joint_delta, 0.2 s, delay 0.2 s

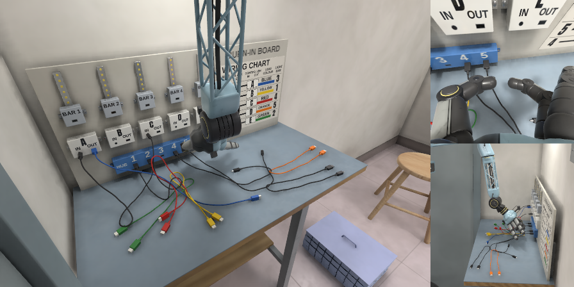R joints -32 75 -8 96 24 -38 94, 818 265 88, 75 4 -66, 6 -100 2, 21, tips 0 -23 157, 30 120 161, 0 21 160, -30 124 158. Torso joints 772. Camera 147 392 505, 83 -22 -51, -27 -96 -3

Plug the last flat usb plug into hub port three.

R453513455532796508475501t500500501i500505496m500500500r500502499
